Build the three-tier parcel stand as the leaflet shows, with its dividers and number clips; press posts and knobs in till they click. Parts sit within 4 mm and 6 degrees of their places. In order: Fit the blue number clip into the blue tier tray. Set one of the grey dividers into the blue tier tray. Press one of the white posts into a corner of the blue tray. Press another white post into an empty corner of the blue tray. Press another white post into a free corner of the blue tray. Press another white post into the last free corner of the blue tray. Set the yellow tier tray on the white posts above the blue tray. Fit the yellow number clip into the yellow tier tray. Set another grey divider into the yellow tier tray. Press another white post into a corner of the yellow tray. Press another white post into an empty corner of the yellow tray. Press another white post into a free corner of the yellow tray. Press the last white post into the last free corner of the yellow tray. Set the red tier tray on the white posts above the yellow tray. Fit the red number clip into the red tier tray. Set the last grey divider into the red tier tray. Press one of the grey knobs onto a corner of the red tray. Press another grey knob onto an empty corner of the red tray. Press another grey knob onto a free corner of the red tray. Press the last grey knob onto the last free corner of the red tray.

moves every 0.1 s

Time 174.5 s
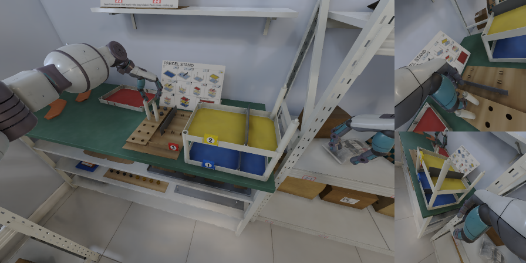C542 R614590328500600500458500591034t522530654i529585655m506585654e669559202 L439604438500600500413500450040t521472653i534411655m509412654e387547320 E499542

L501513501t500493500i500507500m500505500
L501521501i500507500
L500523501501500500500t500495500i500507500m500505500
L500520500t500496500i500507500m500505500e499506499
L500514499t500496500i500507499m500505500e498502499
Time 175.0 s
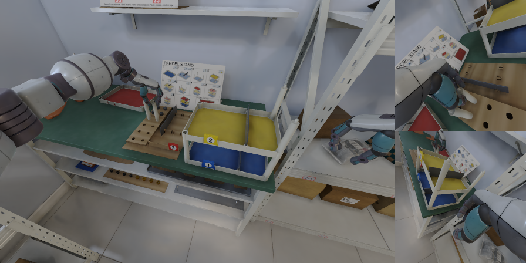C542 R614590328500600500458500591034t522530654i529585655m506585654e669559202 L439613438500600500413500450021t521463653i534423655m509420654e388551320 E499542

L500505500t500495500i500507499m500505500
Lt500495500i500506500m500505500
Lt500500499i499500500m500505500
Lt501501500i499499500m500505500
Lm500502500
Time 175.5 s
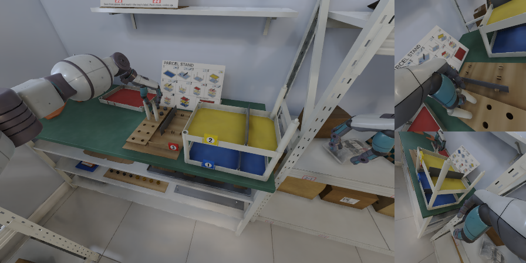C542 R614589328500600500458500591034t522530654i529585655m506585654e669559202 L439614438500600500413500450016t521463654i533426655m509427655e388551320 E499542

Lt501485496i499509498m500504498
Lt502474492i498514496m500508496
L500499500t502477493i498512496
L500496500t503475491i498513495m499509495
L501490500m499510495
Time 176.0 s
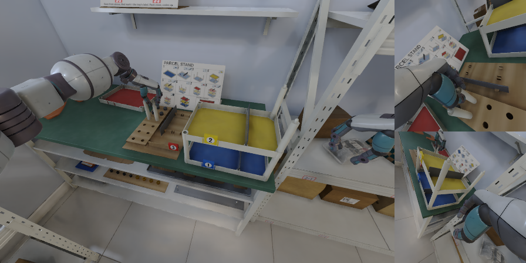C542 R614589328500600500458500591034t522530654i529585655m506585654e669559202 L439613438500600500413500450011t520459653i534428655m509427654e388551320 E499542

L503481499
L507473497500500501500t504477492
L521468492501500501500
L536467486502500502500
L545467483503500502500e492479496
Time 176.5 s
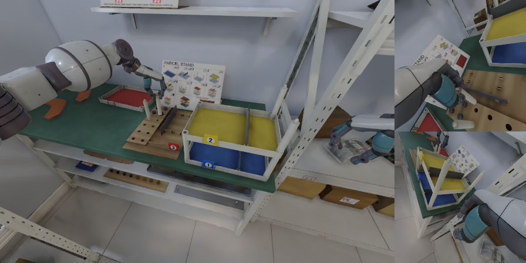C542 R614589328500600500458500591034t522530654i529585655m506585654e669559202 L449599434498600502413499450010t520458653i534428655m509427654e386545319 E499542

L546467482503500502500t505473490i497515494m499511495e495477497
L547468482503501501500t506470488i496517493m499512494e499478499
L548469482503501501500t506467486i496518492m499514493e503480501
L548470483503500501500t506468487e507479504
L548469483503500501500e509478504
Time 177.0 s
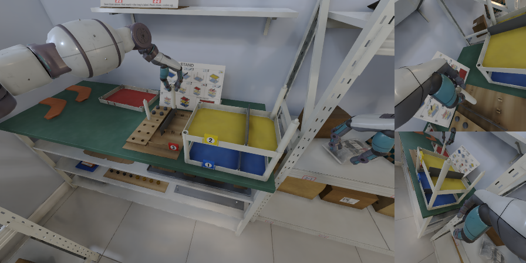C542 R614589328500600500458500591034t522530654i529585655m506585654e669559202 L473583425495600508413500450009t520457652i535428655m508427654e386533319 E499542

L547469482503501502500e511477504
L547468482503501501500
L547469482503500501500
L546472483502500501500
L541476485502501501500e517479505
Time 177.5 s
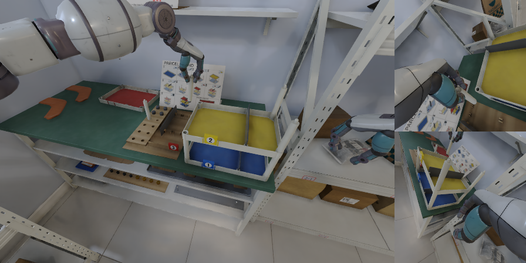C542 R614590328500600500458500591034t522530654i529585655m506585654e669559202 L493570417493599513413500451009t520457652i535428655m508427654e393523321 E499542

L535485487502501501500
L525492490502500501500
L517497493t507468487i495519492
L508499497
hold
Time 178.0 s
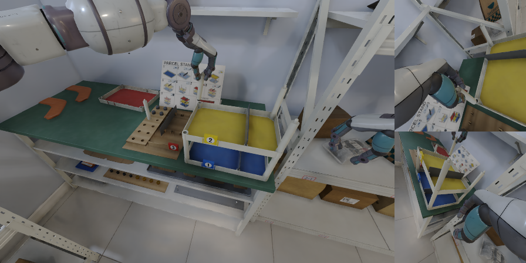C542 R614589328500600500458500591034t522530654i529585655m506585654e669559202 L505565413491598515413500451010t520458652i533428655m508428653e398518323 E499542

hold
hold
hold
L502502501501500499500
L503505502
L503507502501501499500
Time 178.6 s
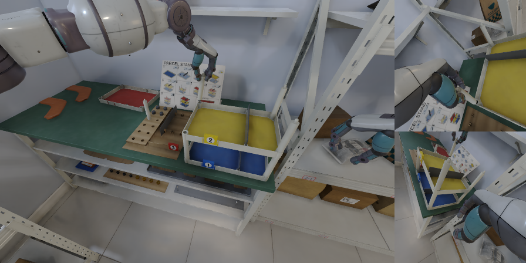C542 R614589328500600500458500591034t522530654i529585655m506585654e669559202 L506566413492598516413501451010t520458652i533428655m508428653e398519323 E499542

L501506501
L500506501
L500506500
L501505497
L502503496
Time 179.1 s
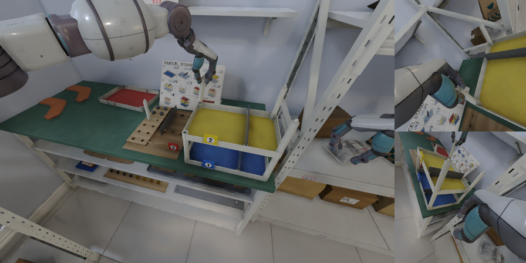C542 R614589328500600500458500591034t522530654i529585655m506585654e669559202 L507569413493598516412502452010t520458652i533428655m508428653e398521323 E499542

L498502503496500497500
L494503511492500495500
L493503511493500496500
L497502506
hold
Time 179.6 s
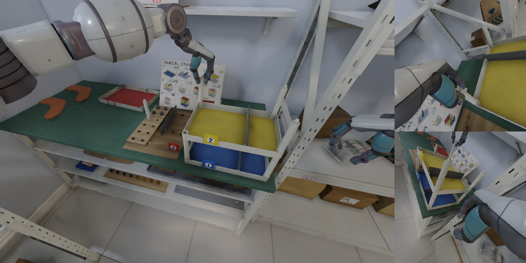C543 R614589327500600500458500591034t522530654i529585655m506585654e669559201 L505571416498600509412502452010t520458652i533428655m508428653e399524324 E499542

hold
hold
hold
hold
L499501501
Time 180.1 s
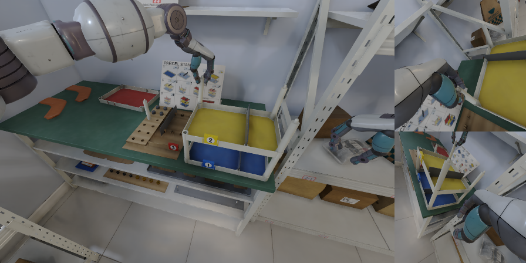C542 R614589328500600500458500591034t522530654i529585655m506585654e669559202 L505570416497600509412502452010t520458652i533428655m508428653e399524324 E499542

Lt508468487i497521491m500513494
hold
hold
L497502506496500498500
L494504510492500496500
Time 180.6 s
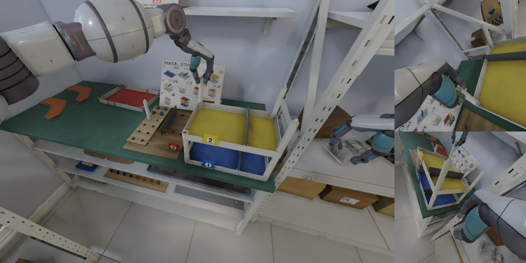C542 R614589328500600500458500591034t522530654i529585655m506585654e669559202 L504571417499600506413502452009t521458653i536428655m508428653e400525325 E499542

L495510510493500496500e507508504
L498513505e501507501
L500517500e499506500
L500520499
L501520501t505468487i495517494
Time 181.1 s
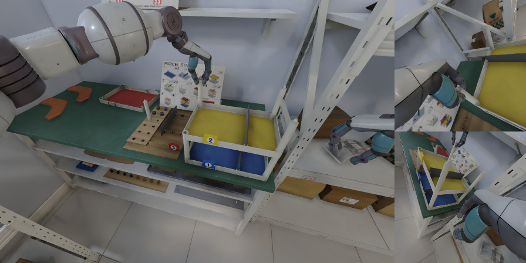C542 R614590328500600501458499591034t522530654i529585655m506585654e669559203 L504572419503600502413503451009t520457652i535429654m508428653e401528327 E499542

hold
hold
hold
L501510502t504476491i497513495m500510495
L501502502t501492498i499505499m500504499
L501500502499500501500t500501500i499500500m500501500
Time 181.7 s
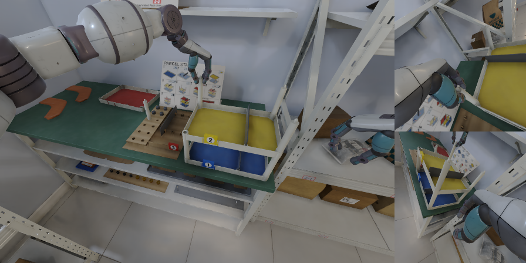C542 R614590328500600500458500591034t522530654i529585655m506585654e669559202 L503572419502600501413502451011t520459653i535428655m508427654e401527326 E499542

Li500499500m500499500
L501500500
L500498499t500499500i500499500m500498500
L500489499t500502500i500497500m500497500
L499479500t500506500i500491499m500492500
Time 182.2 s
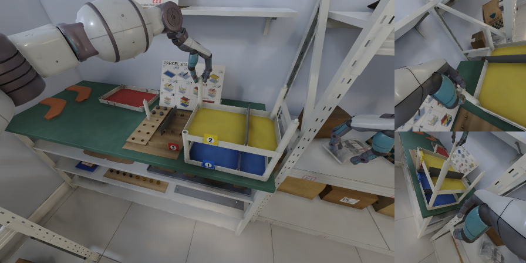C542 R614589328500600500458500591034t522530654i529585655m506585654e669559202 L503570418501600501413502451015t520460653i535425655m508425654e401526326 E499542

L494470502t501510500i500487499m500488500e501484498
L485471504t501511500i499488499m501488500
L469481509t501507500i499494500m501493501
L455499513m501498500
L448516515m500500501e480512494
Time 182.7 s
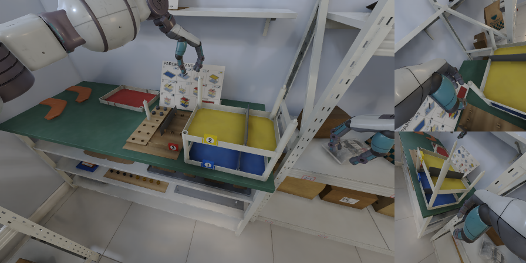C542 R614590328500600500458500591034t522530654i529585655m506585654e669559202 L490561423501600501413502451041t521472653i534411654m509411654e398524324 E499542

L450526515i499500500e481513494
L453532514499499501500
L455529513
L454532513
L453532513e488517495
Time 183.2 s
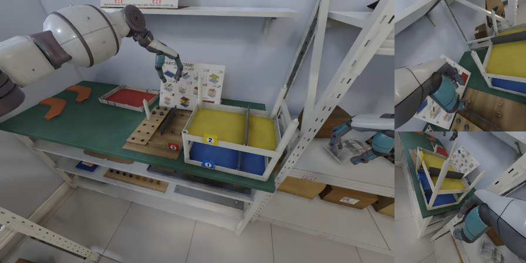C542 R613589328500600500458500591034t522530654i529585655m506585654e669559202 L469574429501600501413501451041t521473653i533411654m509411655e390532321 E499542

L452532514500500501500e490515495
L452531514e493515497
L454533513e495517498
L455530513
L455531513500499501500
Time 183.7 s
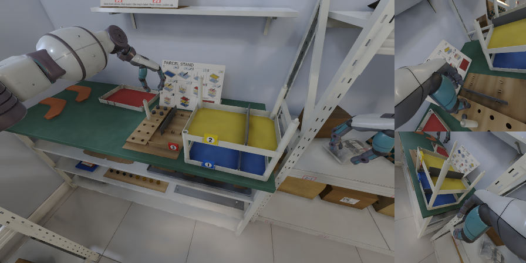C542 R614589327500600500458500591034t522530654i529585655m506585654e669559202 L443591436501600500413501451041t521473653i533411654m509411655e386539319 E499542

L456529513
L461527511
L468522509
L478515507e507503503
L486510504
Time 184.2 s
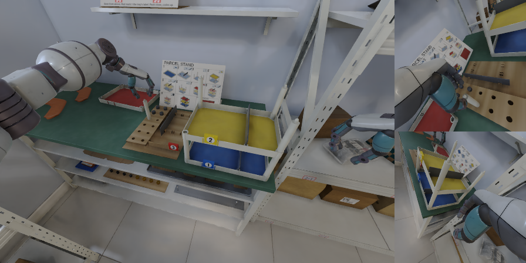C542 R614589327500600500458500591034t522530654i529585655m506585654e669559202 L427602441500600500413500450041t521473653i533411654m509411655e389546320 E499542

L494504502
hold
hold
hold
hold
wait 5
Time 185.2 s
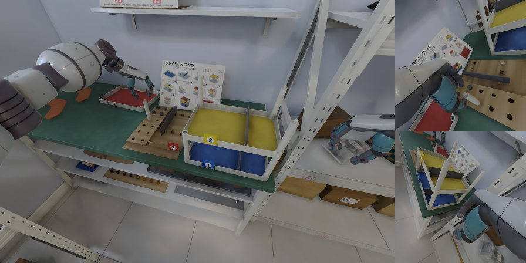C542 R614590328500600500458500591034t522530654i529585655m506585654e669559202 L426603441500600500413500450041t521473653i533411654m509411655e390546321 E499542

L501506499t500497500i500503500m500504499
L501513499t500496500i500504500m500506499
L501522499i500504500m500505500
L500524501t500497500i500504500m500504500
L500522500t500497500i500504500m500504500
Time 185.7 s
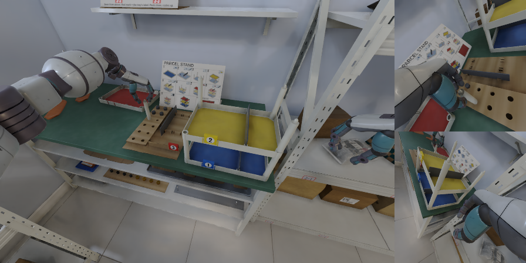C542 R614590328500600500458500591034t522530654i529585655m506585654e669559202 L426611441500600500413500450030t521468653i533417654m509418654e390550321 E499542

L500515500t500497500i500504500m500505500
L501507500500500500500t500497500i500504500m500504500
Lt500497500i500504500m500505500
Lt500496500i500504500m500505500
Lt500496500i500504500m500505500
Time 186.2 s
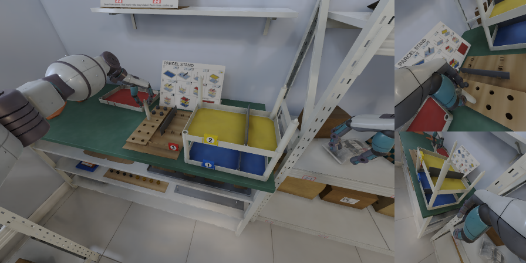C542 R614590328500600500458500591034t522530654i529585655m506585654e669559202 L426614441500600500413500450018t521463653i533423654m509426654e391552321 E499542

Lt500496500i500504500m500505500
Lt500499500i500504500m501500500
Lt500501500i500505500m500499500
L500499500t500499500i501500500m500501500
L500496500t501486496i499505498m499507497
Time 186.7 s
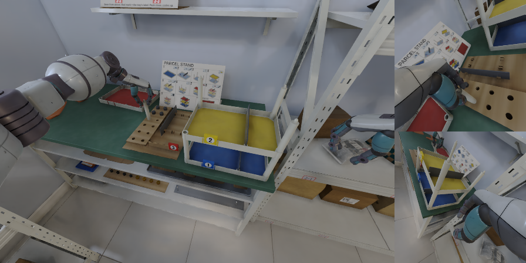C542 R614590328500600500458500591034t522530654i529585655m506585654e669559202 L426614441500600500413500450016t521464653i534427655m509427655e391552321 E499542

L500491500t502475492i498509496m499512495
L501483498t502479493
L504476494t502477493i498511496m499511495e488486495
L514473482
L524475469501500501500
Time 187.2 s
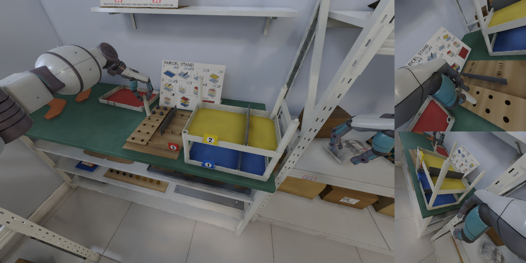C542 R614589327500600500458500591034t522530654i529585655m506585654e669559202 L430604436499600500413500450011t522459653i534428654m508429654e385547318 E499542

L531477460502500501500t502475491i498512495m499513494
L532477457503500501500t502472489i497514495m499515493e462486473
L533478457502501501500t503469487i497515494m499516492e470484477
L534478458502501501500e477484482
L534479459i497516494e481486483
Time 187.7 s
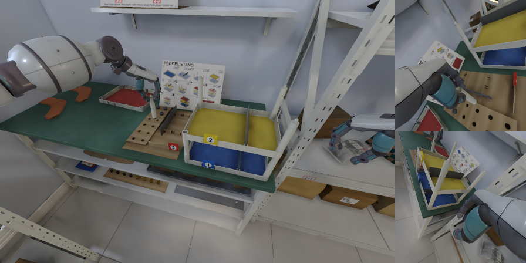C542 R614589328500600500458500591034t522530654i529585655m506585654e669559202 L446593416496600505413499450010t522458652i534427654m508429654e368540307 E499542

L534478459501500500500t502470488e483486484
L533478458502500500500e487485488
L533479458502501501500e489486489
L534477458502501501500e491486490
L533478459e494487493
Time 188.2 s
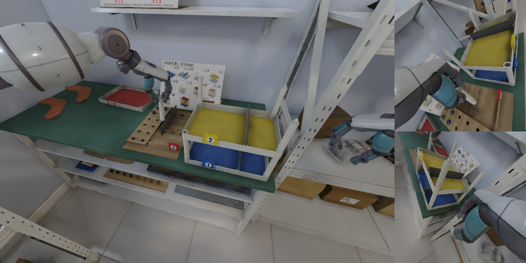C542 R614589328500600500458500591034t522530654i529585655m506585654e669559202 L462582395494599509413500451010t522458652i533427654m508429654e361533300 E499542

L533478459501500500500e497484495
L533480459501500501500
L534477459502500501500
L533479458502501501500
L533478459502501501500e505483502
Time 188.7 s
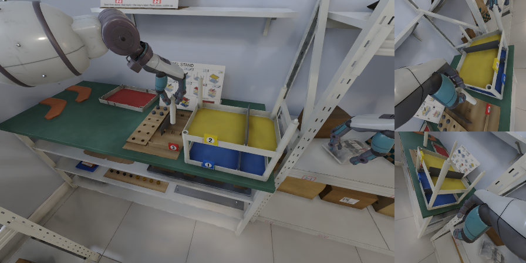C542 R614590328500600500458500591034t522530654i529585655m506585654e669559202 L477573376493599513413500451010t522458652i533427654m508429654e361526299 E499542

L532480461502501501500e508481504
L528485465501500501500t501471488i497517493
L523491471
L516496479500500500500
L511498486
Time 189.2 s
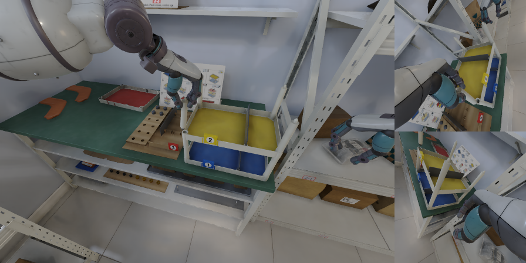C542 R613589328500600500458500591034t522530654i529585655m506585654e669559202 L490566359491598515413500451010t522458652i533427654m508429654e364519300 E499542

L505499493
L502500497t500476492i498514495m500513494
Lt499480494i498512496m500511495
Lt499480493
Li498511496
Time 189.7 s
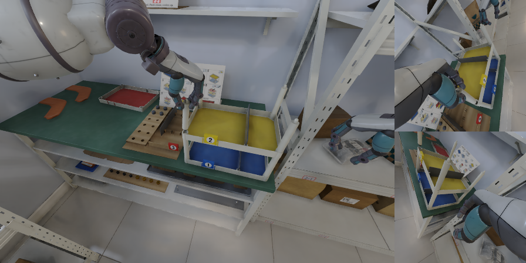C542 R614589328500600500458500591034t522530654i529585655m506585654e669559202 L491566358492598515413500451010t521459653i534428654m508429654e364519301 E499542

hold
hold
L499504502
L499509504499500499500
L499510504
L499508502
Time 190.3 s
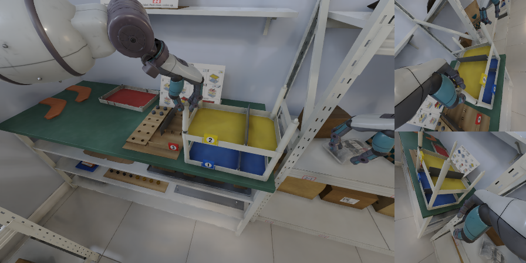C542 R614589328500600500458500591034t522530654i529585655m506585654e669559202 L490568359492599514413500451010t521459653i534428654m508429654e364521301 E499542

L501505498
L502503496
L498504503496500498500t500478492i497512495m500512494e499500499
L494504511493500496500t500476491m500513494
L493502512493500496500t500474490i497513494
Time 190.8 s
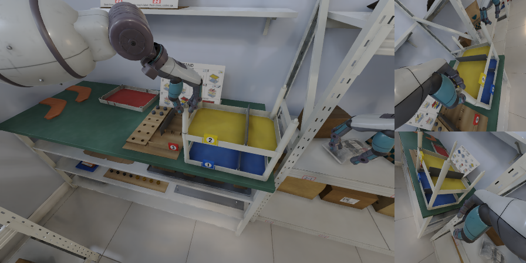C542 R613589328500600500458500591034t522530654i529585655m506585654e669559202 L490570360494599511413500451010t521459653i534428654m508429654e363522301 E499542

Lt501472489i497514494m499514493
Lt501471488i497515494m499515492
hold
Lt500477492i498512496m500513494
Lt500480493i498511496m500511495
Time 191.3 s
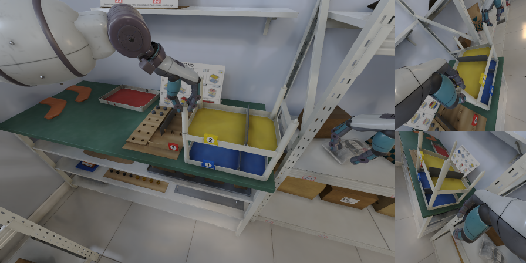C542 R614589328500600500458500591034t522530654i529585655m506585654e669559202 L489570361497600507413500451010t521459652i533428654m508429654e363523301 E499542

L499501501
L497502506496500498500
L495504510493500496500
L495509509493500496500t500478492i498512495m500512494
L497514504t500476491i498513495m500513493
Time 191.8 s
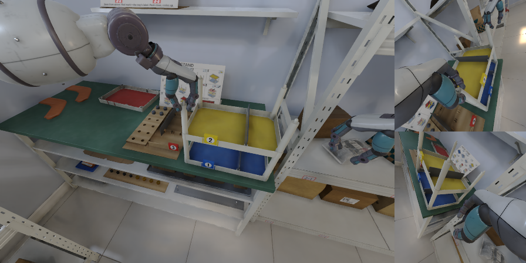C542 R614589328500600500458500591034t522530654i529585655m506585654e669559202 L488571364501600500413500451010t521459652i533428654m508429654e363525301 E499542

L499517500t501472490i498514495m499514493
L500520499t504468488m499516493
L500520501i497513495
hold
hold
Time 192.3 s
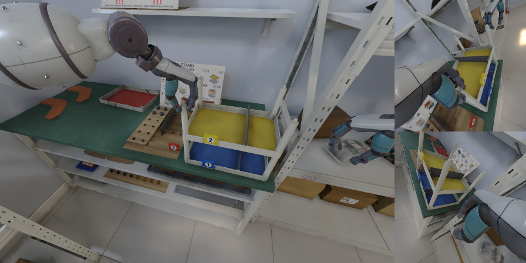C542 R614590328500600500458500591034t522530654i529585655m506585654e669559203 L488572364502600500413502451010t521460652i534430653m509429653e363527302 E499542

hold
hold
Rt500505500i500497500m499497500 L499510502t502483495i498506498m499508497
Rt500508500i500493500m499493500 L499501502t500499500i500501500m500501500
Rt500511500i500490500m500491500 L500500502t500501500i500499500m500499500e501494500
Rt500505500i500495500m500495500 Le501495500
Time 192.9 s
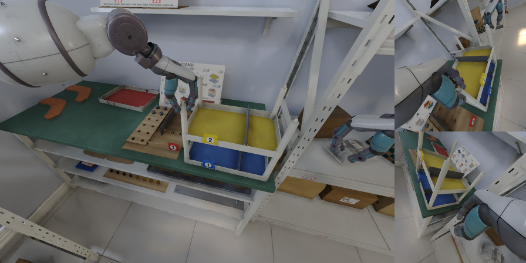C543 R613589328500600500458500591017t522539654i529577655m506578654e669559202 L488572364501600499413500451014t521462653i534428654m509428654e363526301 E499542

R500498500t500505500i500495500m500495500 L500499500t500500499i500499500m500499500
R498499500t500503499m500499500 L500497500m500498500
R491498504500503501500t500510497i500493498m500497499 L500488500t500504500i500495500m500494500
R481499510501505502500t500501500i500499500m500499500 L501479501t500506500i500491500m500490500
R470497517502508502500t500506498i500496498m500497499 L505471505501500500500t500505501i499491501
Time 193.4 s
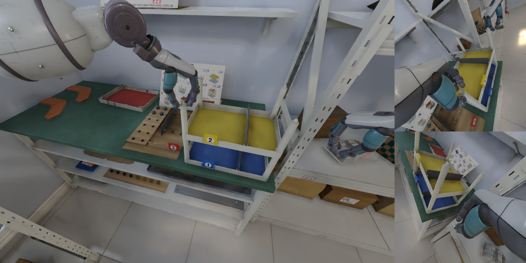C542 R609589330498600501462498593007t522546652i529572654m506574654e669557204 L488566364501600499413500451026t521467653i534421654m509420654e363524301 E499542

R462495523503511503500t500496501i501502501m500500501 L511473511502500500500t500501501i499495501m500496501
R460494530504512504500m500500501 L522484523503500500500e523488518
R462495535504513504500i500503501 L532498534504500500500t500498500
R466495540504514505500 L539508540505500500500
R469494543505515505500 L541512541506500500500
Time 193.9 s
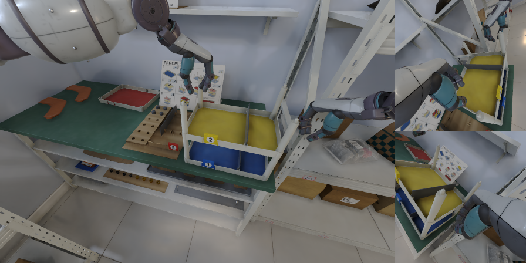C542 R592586344494600506482493598010t522543653i530573654m506574655e671540224 L500560376501600504413503451028t521466653i534418655m509418655e376519310 E499542

R473495544505514505500 L539513540506500499500e538503526
R476496542504513504500e489464549 L539513539507500499500e539503524
R481496538504511504500 L538512539507500499500e540503523
R486498531503509503500 L540515539507500499500
R491498523503506502500 L540513540507500499500
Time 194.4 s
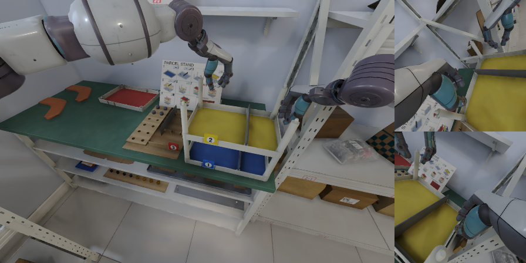C542 R580584366489598514504487599010t522543653i530573654m506574655e666524247 L522567398502599514413508452028t521466653i534418655m509418655e396522323 E499542

R494499515502504502500 L540513540507500500500
R497499507 L539512540507500500500e546508518
R499499502 L539513539507500499500e546508516
L539513539507499499500e547509514
L539513540507499499500e549510512
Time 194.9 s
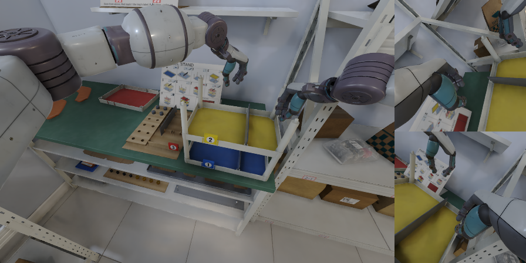C542 R579583368488598515507485599010t522543653i530573654m506574655e665521251 L541573418502597524413513453028t521466653i534418655m509418655e419526331 E499542

L539513540507500500500
L539513540507500499500
L539514539506500499500
L537513538506500499500
L533511533506500500500
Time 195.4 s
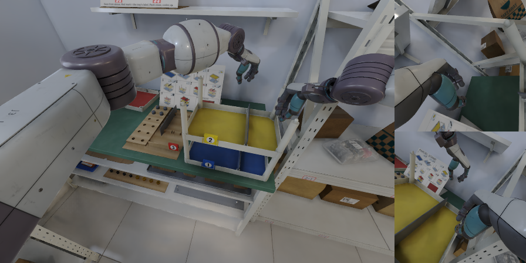C542 R579584368488598515507485599010t522543653i530573654m506574655e665521251 L559579436503595531413518455028t521466653i534418655m509418655e448534335 E499542

L527509528506500500500
L519506520505500500500
L512505514
hold
L501501503
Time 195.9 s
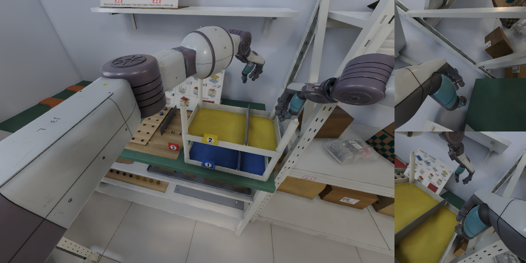C542 R579584368488598515507485599010t522543653i530573654m506574655e665521251 L568582445503593536413520456028t521466653i534418655m509418655e465538333 E499542

hold
hold
hold
B501501501
B502505505
B505511511
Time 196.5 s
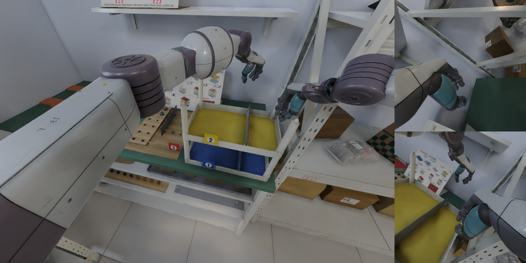C542 R578584369488598516507485599010t522543653i530573654m506574655e664522251 L568582445503593537413520456028t521466653i534418655m509418655e464538334 E499542

B508517518
B511522524
B513527530
B514532534
B516535537
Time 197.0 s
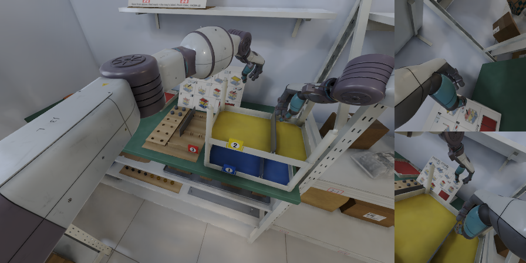C542 R578584368488598515507485599010t522543653i530573654m506574655e664522251 L568582445503593537413520456028t521466653i534418655m509418655e465538333 E499542

B517538539
B518539541
B517540542
B517540542
B517539541
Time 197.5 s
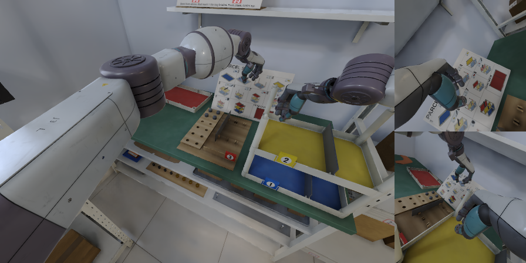C543 R579584368488598515507485599010t522543653i530573654m506574655e665521250 L568582445503593536413520456028t521466653i534418655m509418655e465538333 E499542

B517536539
B515533536
B513529531
B511525526
B509520521
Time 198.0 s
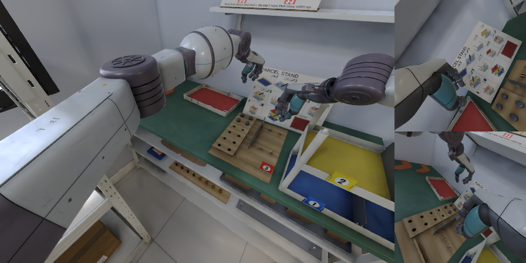C543 R579584368488598515507486599010t522543653i530573654m506574655e664521252 L568582445504593536413521456028t521466653i534418655m509418655e463538333 E499542

B507514515
B504508509
B503501505
B505494507
B511487515
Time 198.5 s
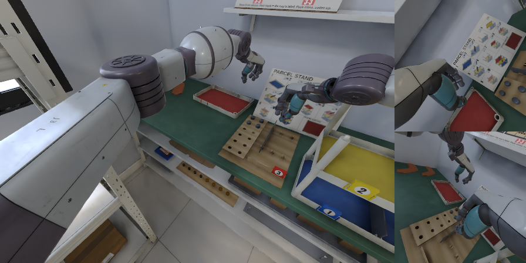C542 R579583369488598516507485599010t522543653i530573654m506574655e665522251 L568582445504593536413521456028t521466653i534418655m509418655e466538334 E499542

B518481525
B525476534
B530471541
B534468546
B536465549
